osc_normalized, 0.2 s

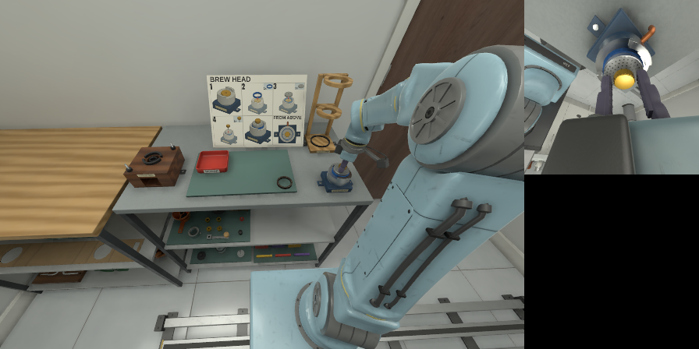R 426 -107 97, 0 1 -100, 82 -58 0, 32. Base. Camera 19 181 516, 68 -3 -73, -4 -100 0

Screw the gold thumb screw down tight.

[-0.009, -0.035, -0.002, -0.002, 0.004, 0.583, 0.11, 0.000, 0.000, 0.000]
